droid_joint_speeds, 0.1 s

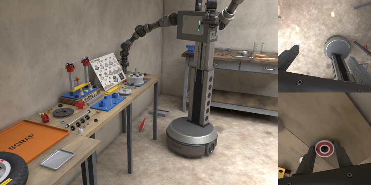R joints 55 60 -108 48 -41 16 98, 388 -676 18, 0 0 -100, -17 -99 0, 41. L joints -27 139 39 112 -71 39 147, 449 374 541, 0 0 -100, 0 -100 0, 110. Torso joints 907. Base. Camera 2147 1389 785, -65 -68 -35, -72 69 0

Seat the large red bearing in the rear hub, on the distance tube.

[0.37, 0.42, 0.09, 0.69, -0.34, -0.33, -0.01, 0.71, 0.02, -0.02, 0.00, 0.03, -0.01, 0.00, 0.00, 0.00, 0.000, 0.000, 0.000, 0.00]
